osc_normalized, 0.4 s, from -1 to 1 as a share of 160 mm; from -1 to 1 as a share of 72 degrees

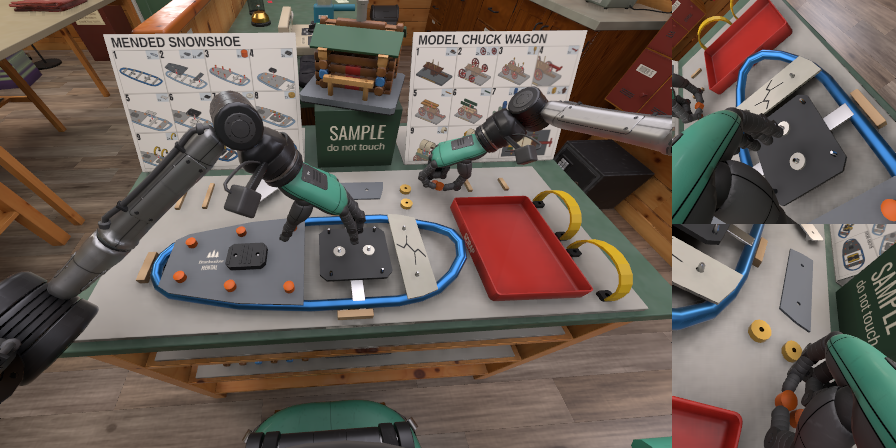R 577 -274 851, -1 -1 -100, 26 97 -1, 6, tips 18 32 107, 18 60 108, 6 45 64, -10 42 57, -22 42 52. L 406 3 918, 0 9 -100, 0 100 9, 96, tips 15 12 123, 21 -106 124, 4 -107 125, -13 -107 122, -28 -104 102. Base. Head -3 43. Camera 141 -5 1277, 63 -4 -78, -6 -100 1

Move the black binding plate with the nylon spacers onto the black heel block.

[0.000, -0.003, -0.116, 0.000, 0.000, 0.000, 1.00, 0.000, 0.000, 0.000, 0.000, 0.000, 0.000, 0.000, -0.003, 0.008, 0.000, 0.001, 0.007, 0.000, 0.000, 0.000, 0.020, -0.308, -0.043, -0.051, -0.003, -0.001, -1.00, 0.000, 0.000, 0.000, 0.000, 0.000, 0.000, 0.000, 0.000, 0.000, 0.000, 0.000, 0.000, 0.000, 0.000, 0.000, 0.000, 0.000, 0.000, 0.000, 0.000]
